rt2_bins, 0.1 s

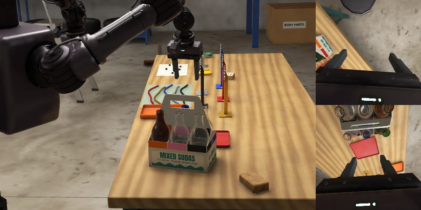R 617 -171 295, 21 11 -97, -42 91 1, 60. L 423 177 305, 0 0 -100, 0 100 0, 110. Camera -697 -1305 773, 68 66 -32, 69 -72 -3

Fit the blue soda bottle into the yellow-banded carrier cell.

1 128 128 128 128 128 128 116 128 128 128 128 128 128 0
